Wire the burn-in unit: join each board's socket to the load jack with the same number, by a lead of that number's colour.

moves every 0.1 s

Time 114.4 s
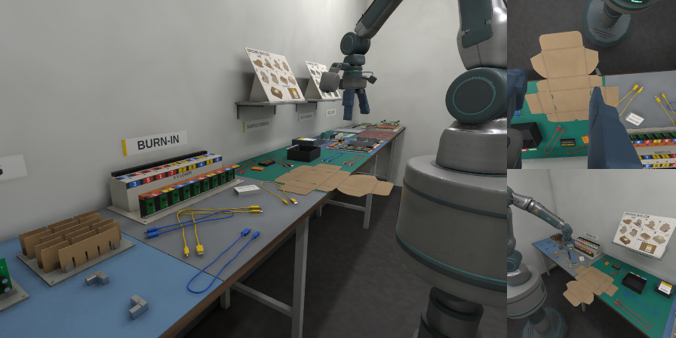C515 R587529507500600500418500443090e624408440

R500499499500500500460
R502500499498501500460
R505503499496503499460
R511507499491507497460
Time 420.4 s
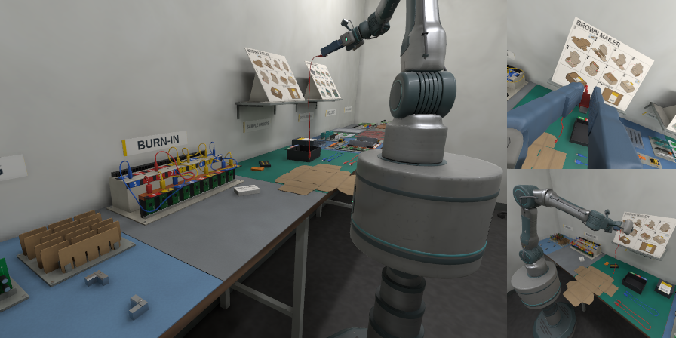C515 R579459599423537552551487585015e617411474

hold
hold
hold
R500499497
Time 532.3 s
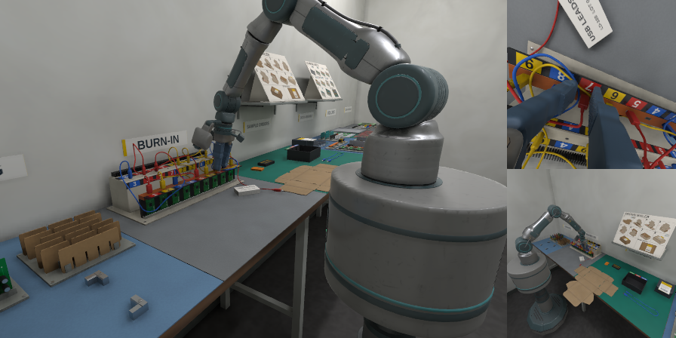C515 R464576506482598504454495411025e524446456

R509485495
R517478492499499498500
R526474490498498496500
R538471491496497492500
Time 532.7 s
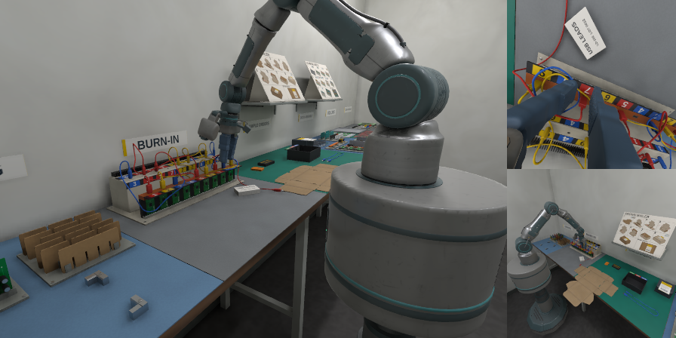C515 R472567503486599502456495410025e529439453

R550472491494496487497
R558479493493494481500
R563488495491492476500
R564501499489490469500
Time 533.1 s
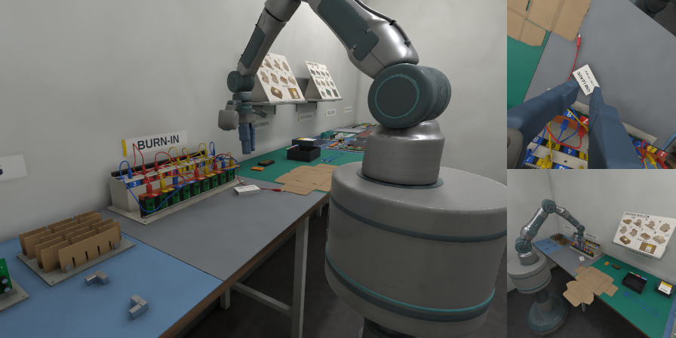C515 R497559501514599491463497407022e535433451

R563511503487490464500
R556522506487490462500
R548528507488491464500
R537532504491493470500
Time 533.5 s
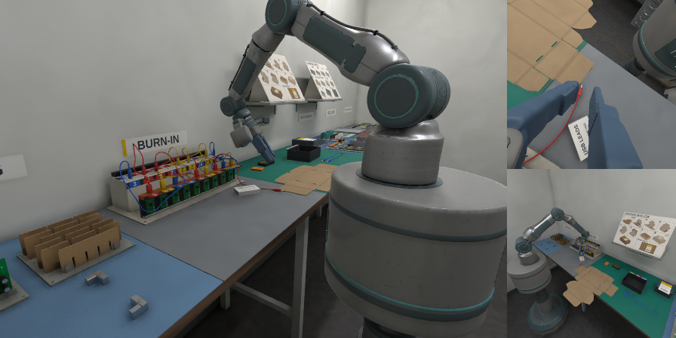C515 R518569504561577480475495403022e526451463

R527534501493496478500
R517536499495498486500
R510536498496499493500
R505532497497500497500
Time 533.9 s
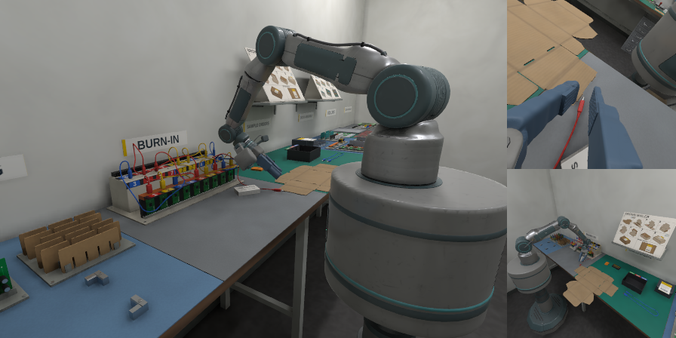C515 R525584504574563476476492403022e519471471

R504526497498500498500
R502518498
R501510498
R501503498500500500500
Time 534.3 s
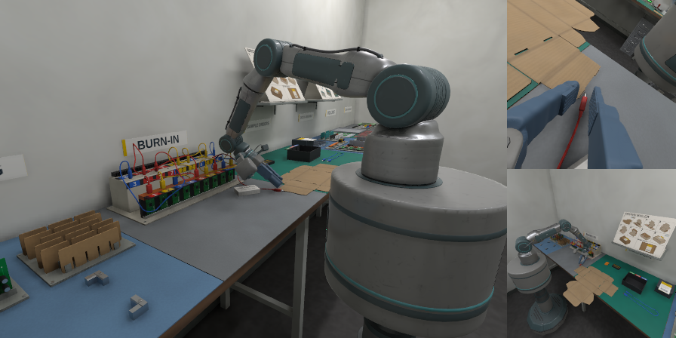C515 R525591504575562476476491403022e518479473

R501500498
hold
hold
hold
R501501498501501500500
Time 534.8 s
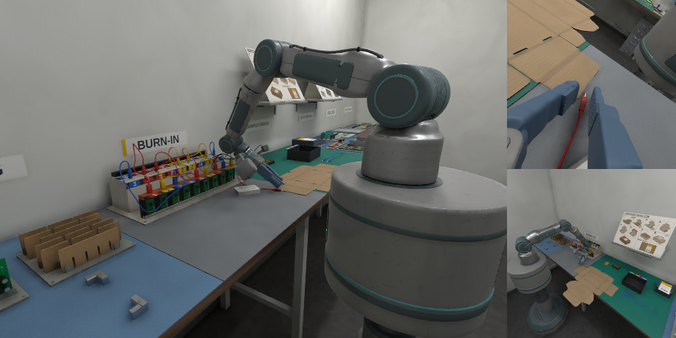C515 R525592504575561475476491403022e518480473

R502503498501502500500
R502505498
R501505499
R500504499
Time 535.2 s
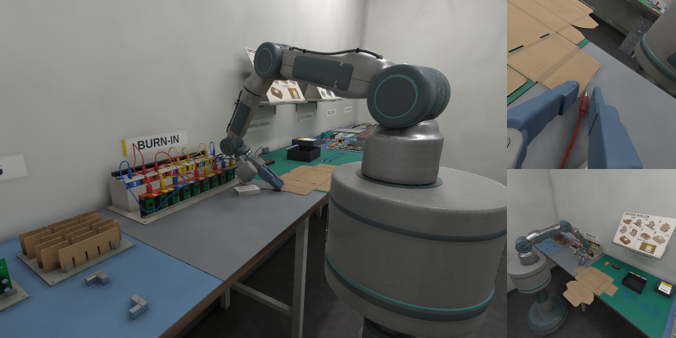C515 R526594504575561474474492404022e518482473

R500504499
R500505499
R500505499
R500498499
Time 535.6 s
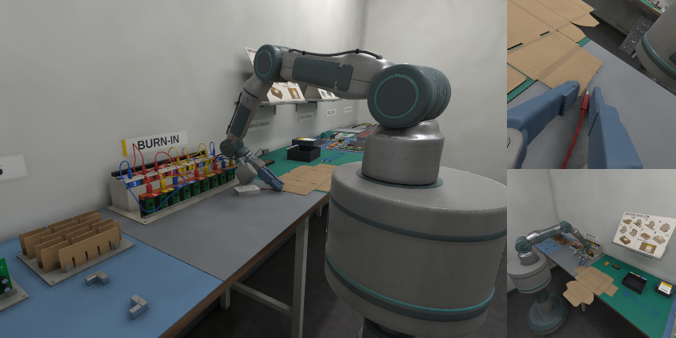C515 R526595504575561475474492404021e518483474

hold
hold
R501499498
hold
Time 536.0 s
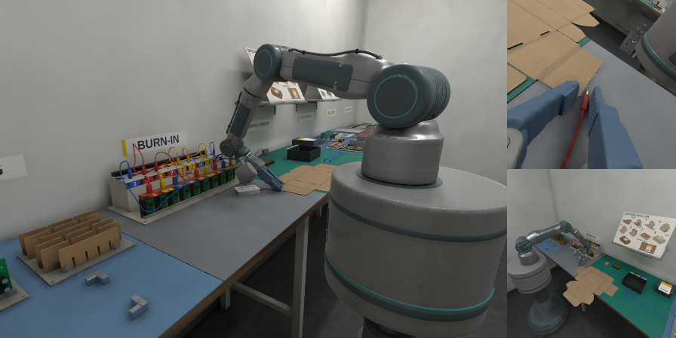C515 R526595504575562474474492404022e518483474

hold
R500499500
R501499501500500500478
R501499500
hold
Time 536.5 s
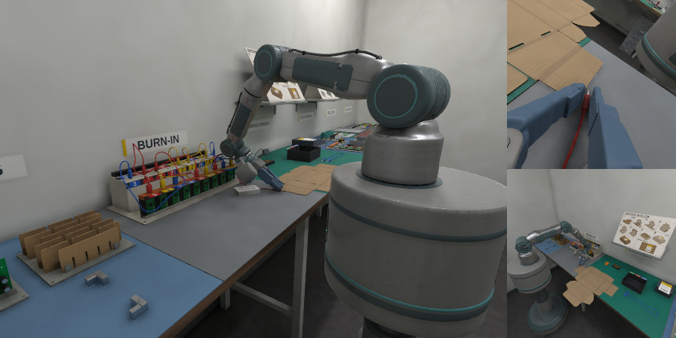C515 R526595504575562474474492404009e518483474

hold
hold
hold
hold
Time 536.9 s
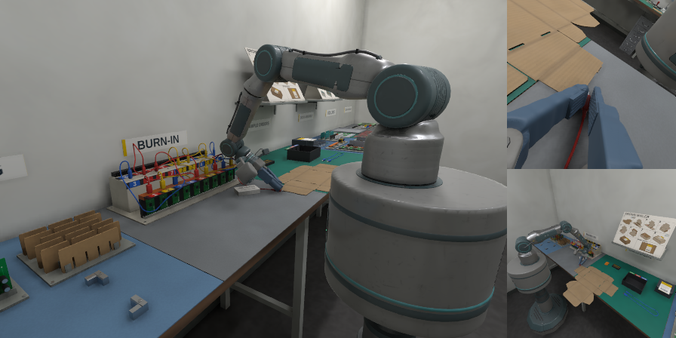C515 R526595504575561474474492404007e518483474

hold
R501497498
R501496495500501501500
R504494488500504501500
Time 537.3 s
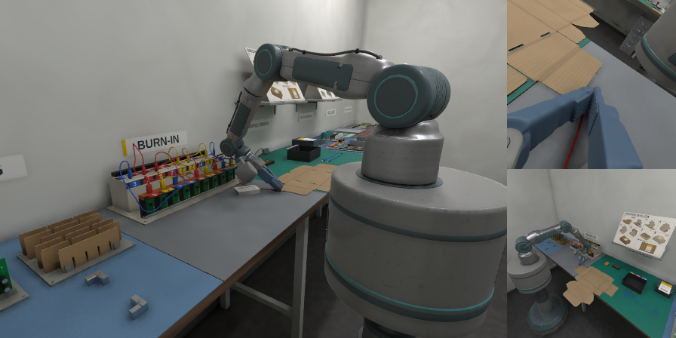C515 R526595503574562474473491404000e518482474

R506491480500506501500
R505493483500505500500
hold
hold
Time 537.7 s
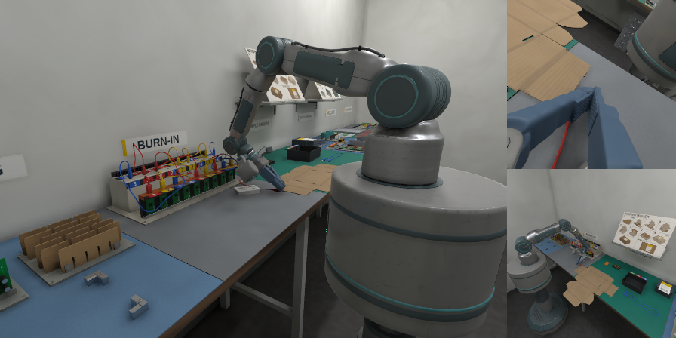C515 R528593498573562470468492406000e519478473

R500496499500500500522
R501492498500501501500
R500488498500505502500
R499486498500510504500
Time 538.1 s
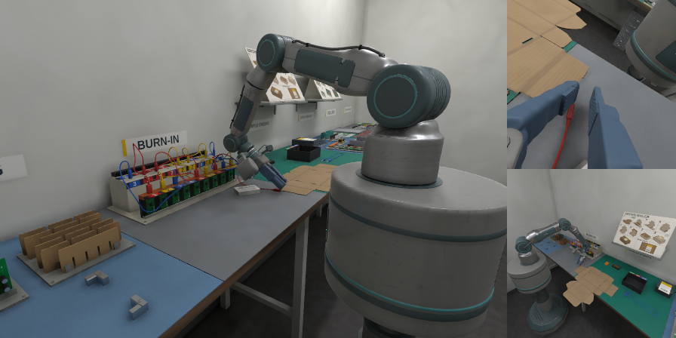C515 R528590498571563467465491407022e520476473

R498486499499518509500
R498489498498527513500
R497494498497537515500
R495497498495544517500
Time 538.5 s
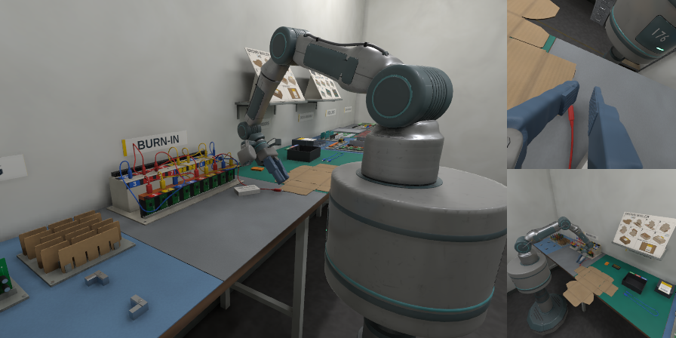C515 R526586497543571444436481426022e532470479

R493499499493547517500
R493499500492548516500
R492498501490549515500
R493497503488550514500
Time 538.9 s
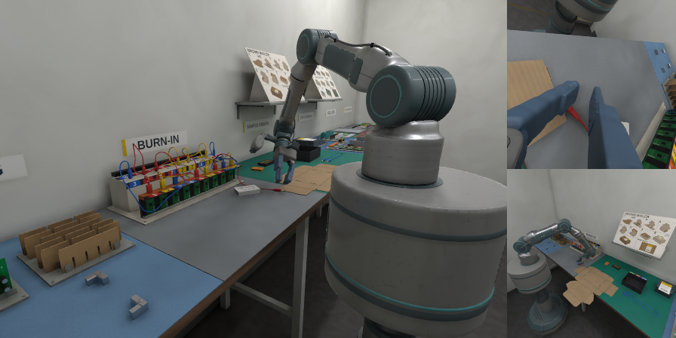C515 R523586498481566427411457485022e554469488

R493497504486549512500
R494497505484548510500
R495498506482547508500
R496498507481546506500
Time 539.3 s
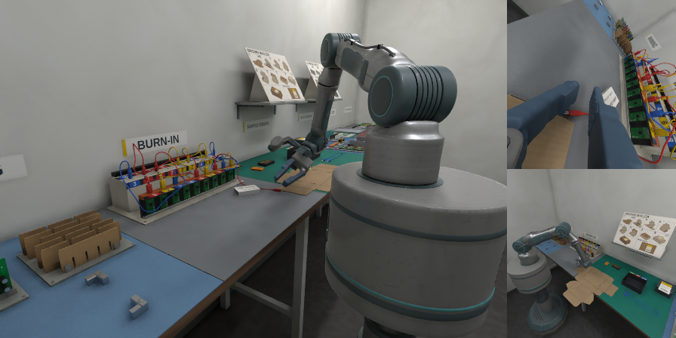C515 R521585501427544448432450553022e573471493

R497498507481544504500
R499498508481542503500
R500499508482540501500
R500501508482537499500
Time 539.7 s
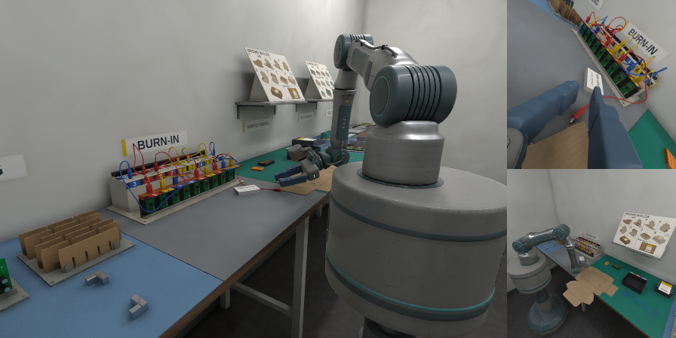C515 R520585505405532491481469593022e582471493

R500503507485532497500
R500506506487526497500
R500508504491519497500
R500510503494512497500
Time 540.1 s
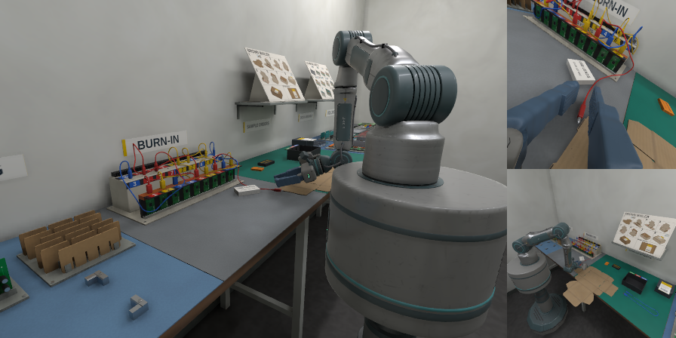C515 R520588508409537522519488598022e580469492

R500509501497506498500
R500506500498503499500
R500503499
hold
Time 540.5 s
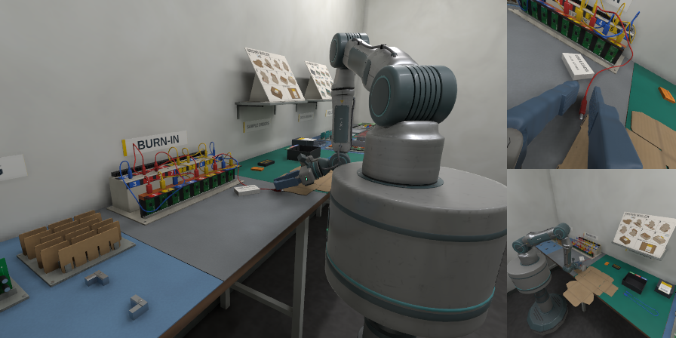C515 R520591509412539526525492597022e578471493

hold
hold
R500499499501499500500
R500502500501498500500
R500504500500497500500
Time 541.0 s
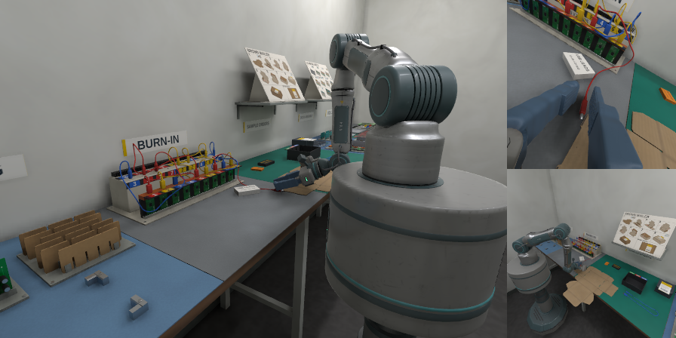C515 R520591509411539525523491597022e579472493

R500504499
R500504499
R500505499
R500505499
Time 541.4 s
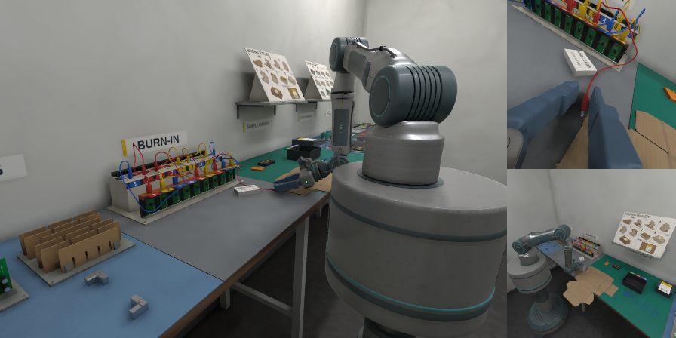C515 R520594509411539523522491597022e579474494

R500504499
R500504499
R500499499
hold
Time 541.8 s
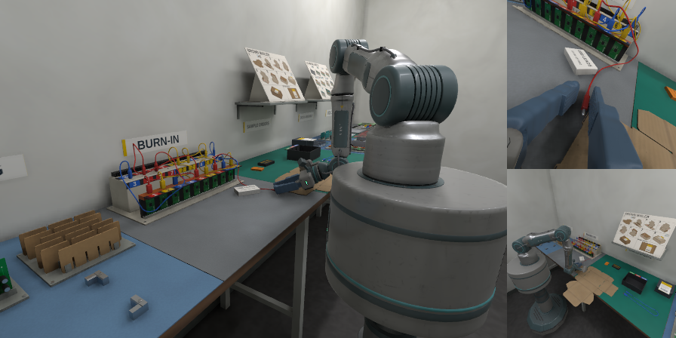C515 R520595509411539523522492597022e579475494

hold
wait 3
R500499498501500500500
R500499497501500500478
hold
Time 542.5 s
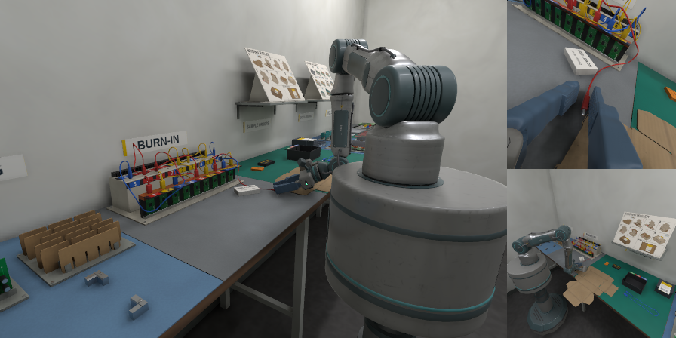C515 R520595509411539524522491597022e579475494

hold
hold
hold
hold
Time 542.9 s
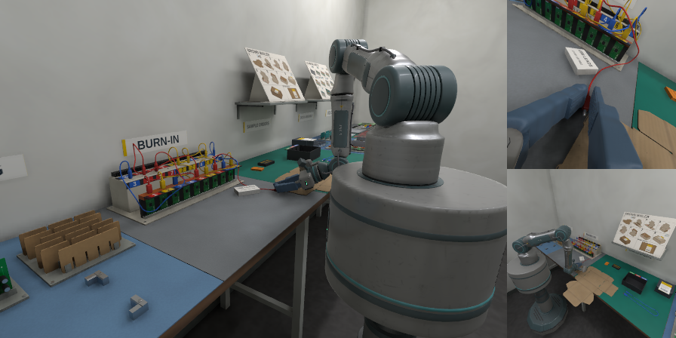C515 R520595509411539524522491597009e579475494

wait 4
R501496498
R502494496500501500500
R505492491500502501500
R508492484500504501500
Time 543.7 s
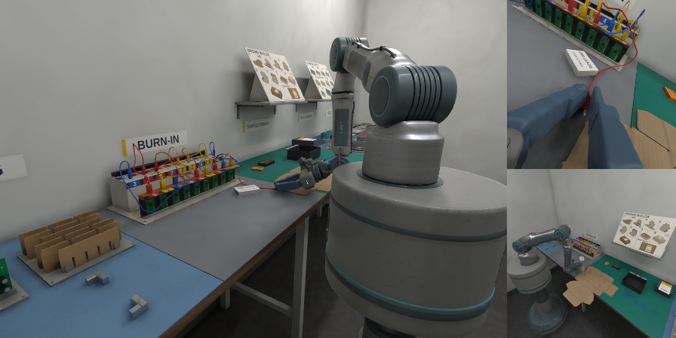C515 R521593507411539525523491597009e579474494

R515492474500506501500
R520493466500508501500
R522497463500509501500
R521502465500509500500
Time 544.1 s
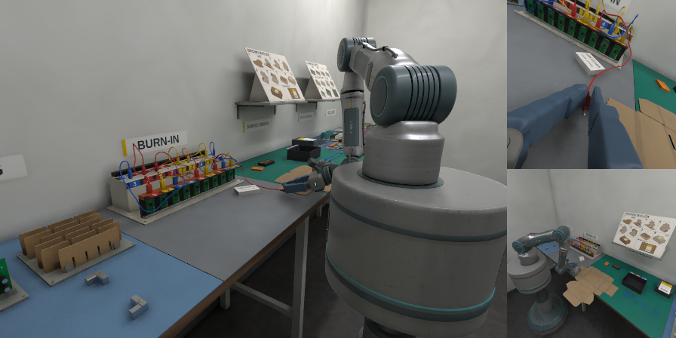C515 R529591495414538535534491594009e586475494

R517505474500507500500
R512506482499504500500
R507505490
R503503496
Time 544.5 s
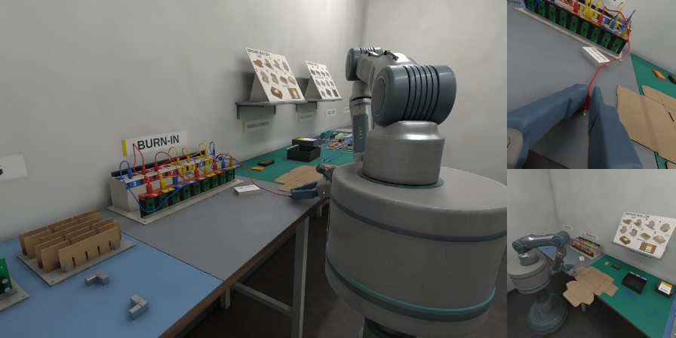C515 R534594487417539541541492591009e593482495

R502501499
R501500499
hold
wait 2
R500499499501500500511
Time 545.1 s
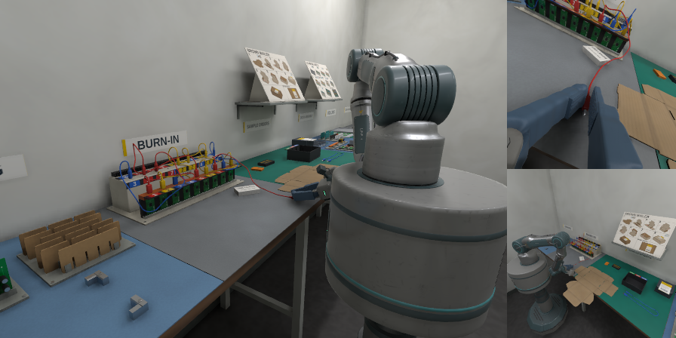C515 R535595487417539540541492591009e594482496

hold
hold
hold
hold
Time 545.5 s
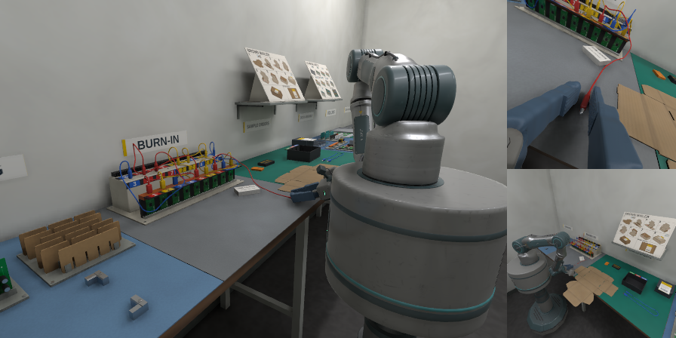C515 R535595487417538541541491591020e594483496

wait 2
R500498499
R500496499
R500494499500499501500
R500490499501497503500
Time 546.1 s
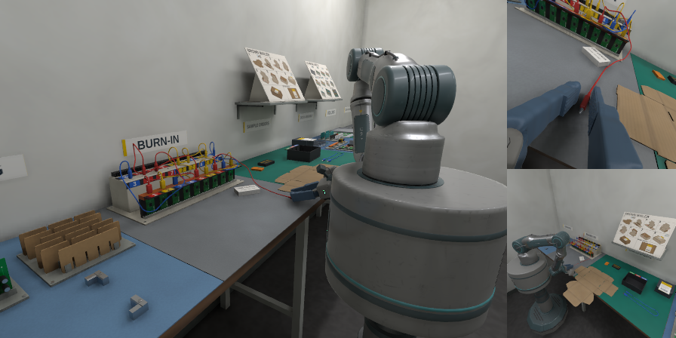C515 R534594487417538540540491591020e594482495

R499487499503494506500
R496484499506489509500
R495483498508483512500
R495483497511477513500
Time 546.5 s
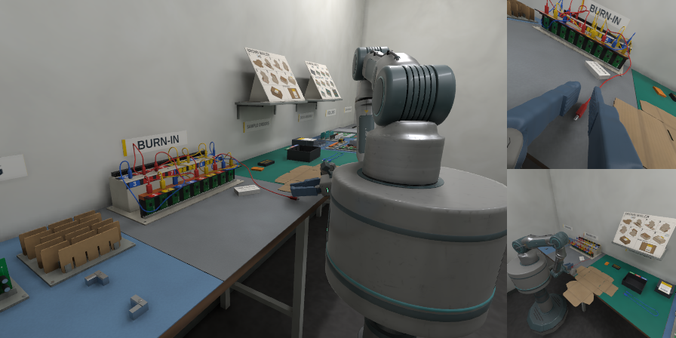C515 R533588487408525529527489596020e599481494

R495485495514472512500
R495486494516467509500
R496487493518462507500
R498488492519458504500
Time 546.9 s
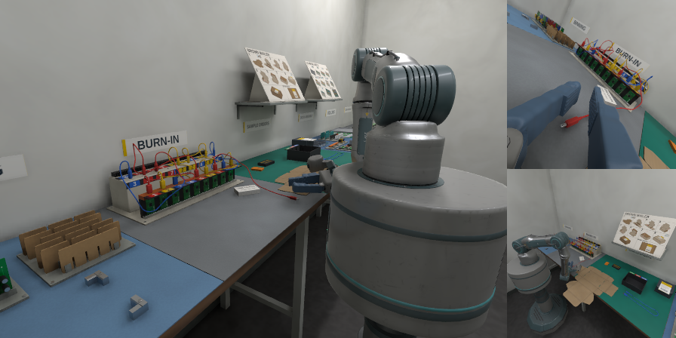C515 R531582485401510486484468593020e596481495

R499489492520456500500
R500489492519454497500
R501490493518452495500
R503491494517451492500
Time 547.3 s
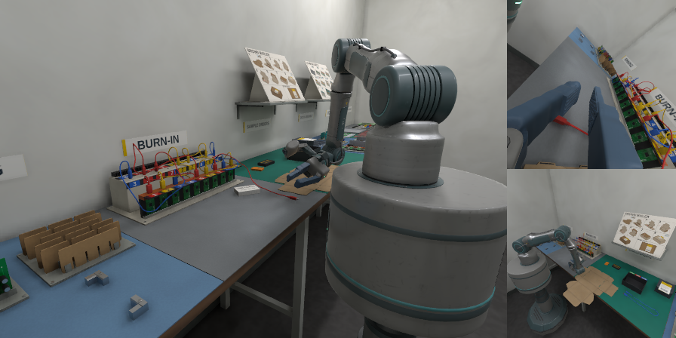C515 R531578482431524432431449551020e578474494

R504491496516451490503
R504490497515451488500
R505490498513451485500
R505489500512451483500
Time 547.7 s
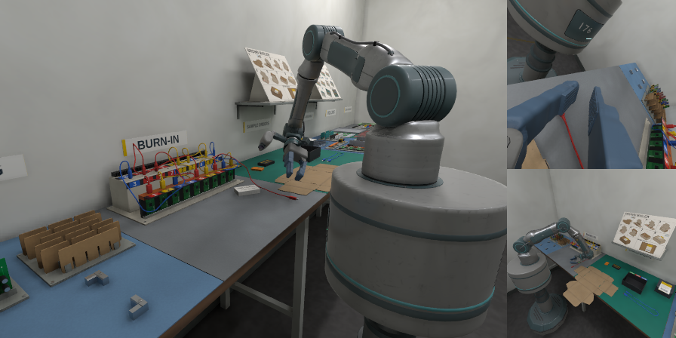C515 R532574482497548413411460481023e553466486

R505489502510453482500
R505492502508457482500
R505497502506462483500
R505507500503471486500
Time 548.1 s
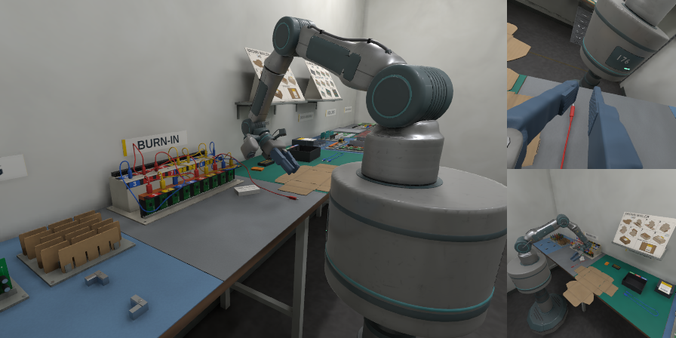C515 R534572483559551438434486426023e530464475

R505517498500481489500
R506526497498490492500
R506531496497496495500
R505531495497499497500
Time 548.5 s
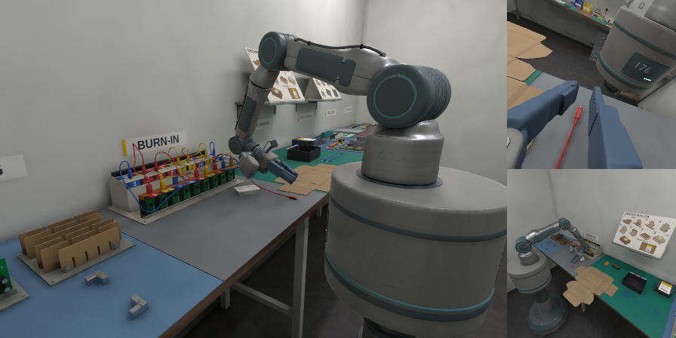C515 R536582483576542449447492415023e521477474

R504526495498500498500
R503517496499500499500
R502510497
hold
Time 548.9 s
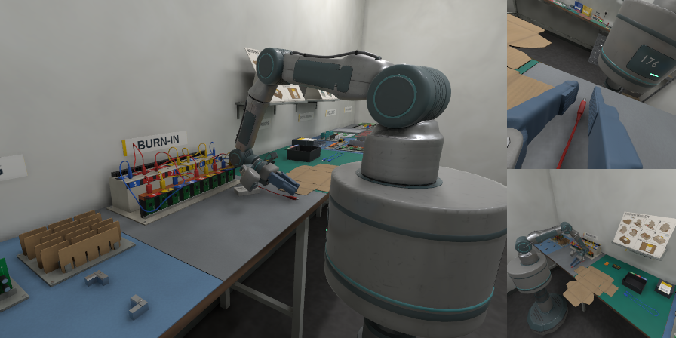C515 R537590482577539449447492415023e520485476

R501500499
hold
hold
R498499499500506500500
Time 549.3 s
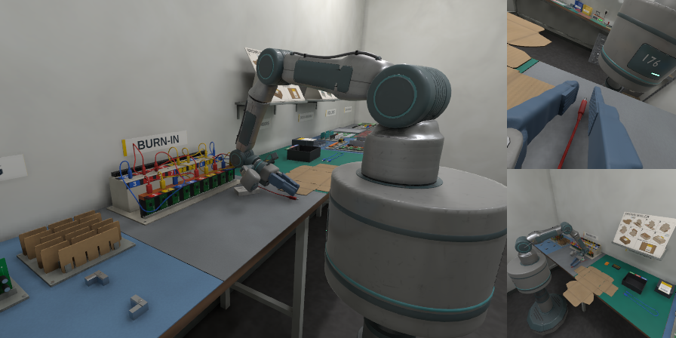C515 R537591482576539449447492415023e520485476

R496500500500512500500
R495500501500514500500
R495499501499513500500
R497499500500508500500
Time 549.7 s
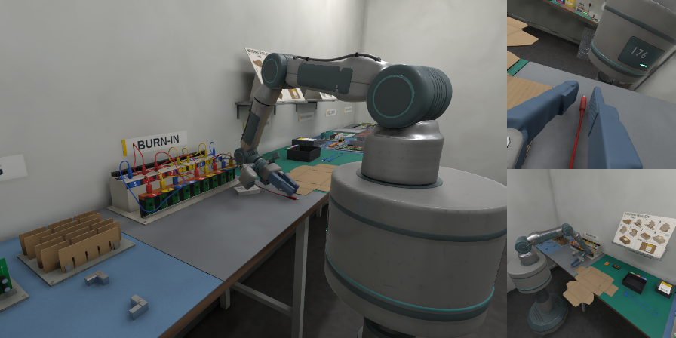C515 R535591483566539436433491426023e524488480

R500499499500503500500
R500499498
hold
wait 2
R501500499
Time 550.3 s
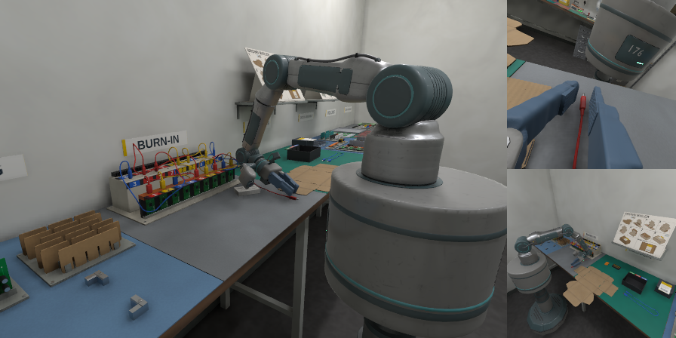C515 R535591483564538434431491428023e525489481

R501503499
R501504499
R501505498501500500500
R500505499
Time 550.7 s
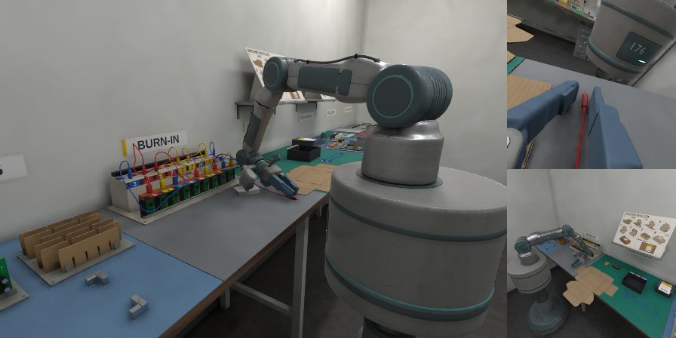C515 R535594483564539434431492428023e525490481

R500504499
R500504499
R501504498
R500499499
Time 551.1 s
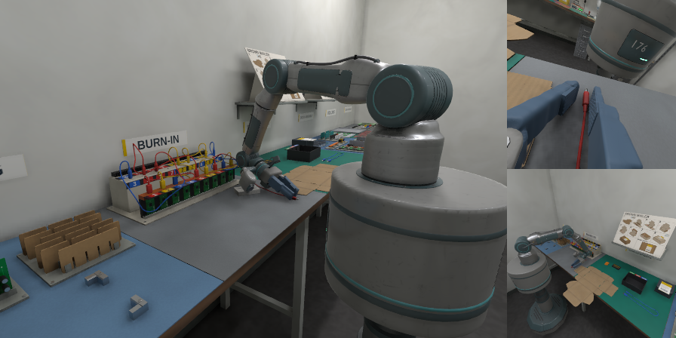C515 R535595483565539434431492428022e525492481

R500499498500500501503
hold
R501499499
hold
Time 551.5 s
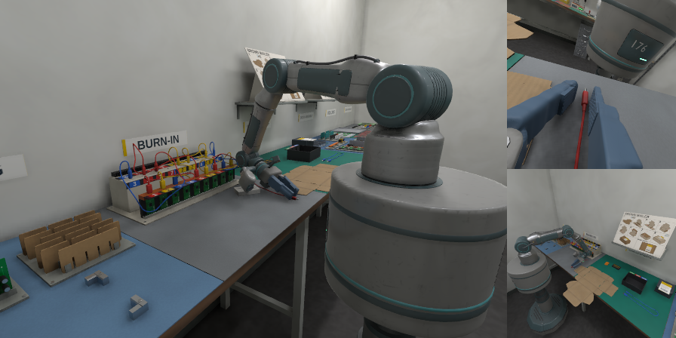C515 R535595483564539434431491428025e525492481

hold
R501499498
R503499497
R504499496
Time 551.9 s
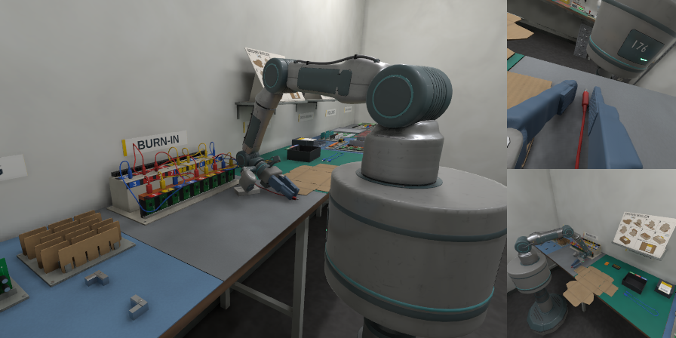C515 R535595483564539434431491428025e525491481

R504499497499500500500
hold
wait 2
R501500499500500500475
hold
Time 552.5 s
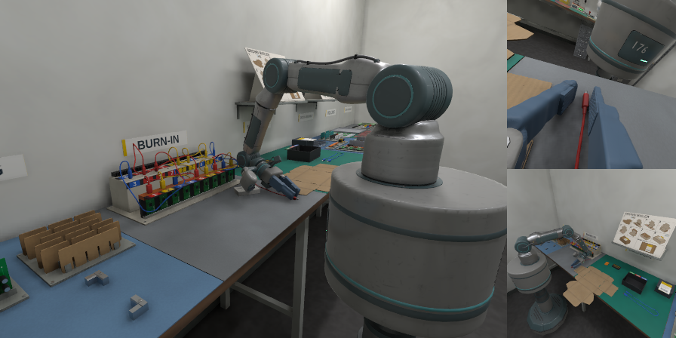C515 R536595483564539434432491428025e525491481

hold
R501499498
hold
hold
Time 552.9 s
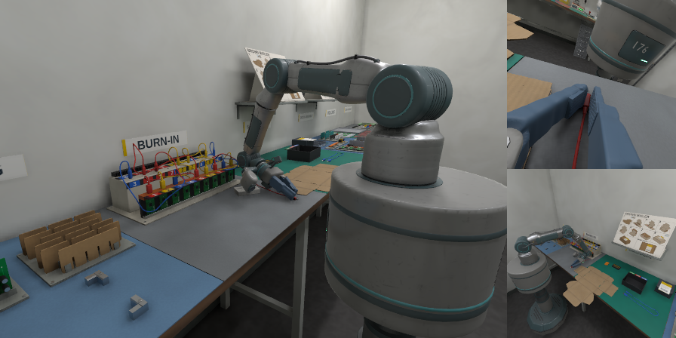C515 R536595482564539434432491428009e525491481

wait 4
R500495499
R500491499501500500500
R499484500503500500500
R496476501507500500500
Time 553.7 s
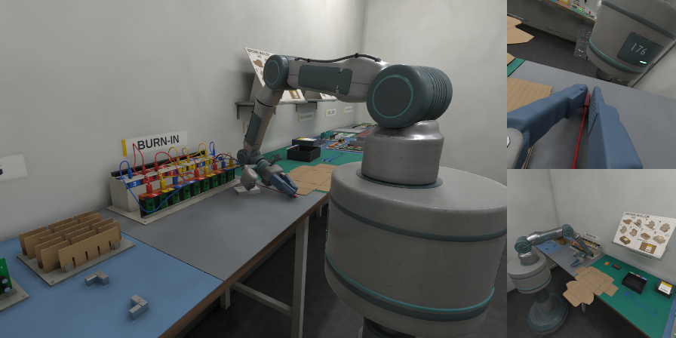C515 R536592483564540435431492428009e525488481

R492465503515499501500
R487456505523499502500
R480451509531500505500
R472452514537502508500
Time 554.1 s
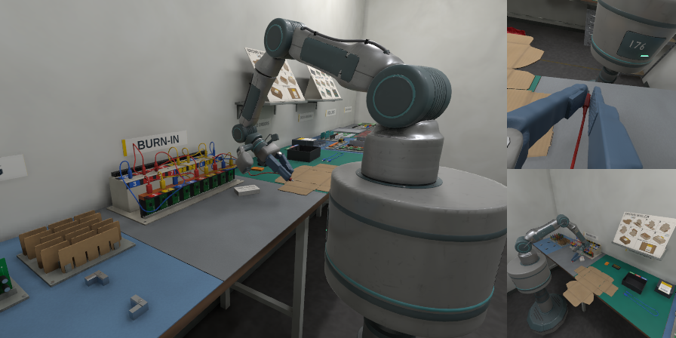C515 R530575485563560451432513428009e526462470

R463457521539504511500
R456463525538506515500
R449471530535507517500
R444477533531507519500
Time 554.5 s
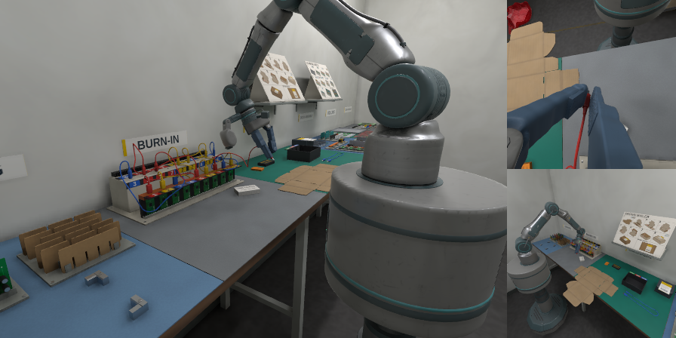C515 R512560496545588488422533448009e531438453

R440481535528508520500
R439482535525508521500
R438483534522508522500
R438485533519508522500
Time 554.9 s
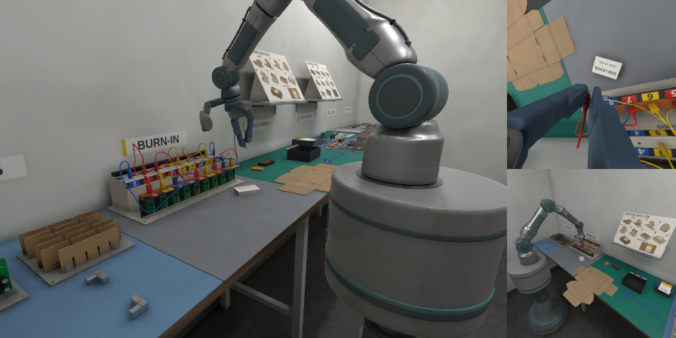C515 R487552510518597519408524469009e530433446

R438487528516507521500
R439490520513505519500
R443493505509501516500
R446497490506497511500
